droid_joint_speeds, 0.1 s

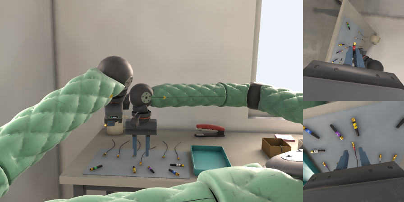R joints 92 27 -88 102 -89 93 -63, 745 21 827, 0 -1 -100, 66 75 0, 32. L joints 77 60 -55 133 -108 78 130, 667 197 988, 61 -34 -72, 62 -36 70, 7. Torso joints 449. Camera -58 665 1202, 75 -64 -18, -65 -76 1

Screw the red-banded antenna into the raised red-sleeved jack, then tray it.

[-0.10, 0.03, -0.02, 0.02, -0.09, -0.12, -0.10, 0.78, 0.00, 0.00, 0.00, 0.00, 0.00, 0.00, 0.00, 1.00, 0.000]
